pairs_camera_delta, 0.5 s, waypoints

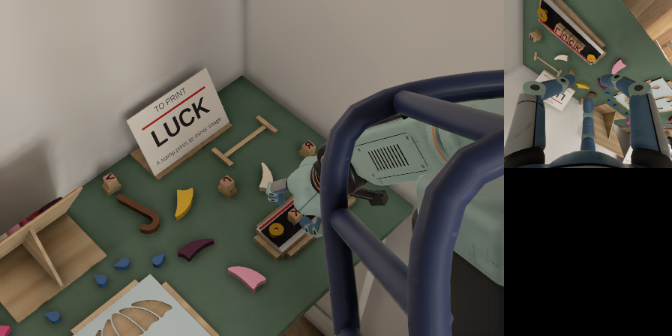R 76 56 1155, -22 28 93, -62 70 -36, 44, tips 0 -30 147, 26 15 146, -26 15 147. Camera 1152, 1 -59 -80

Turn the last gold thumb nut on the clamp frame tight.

done
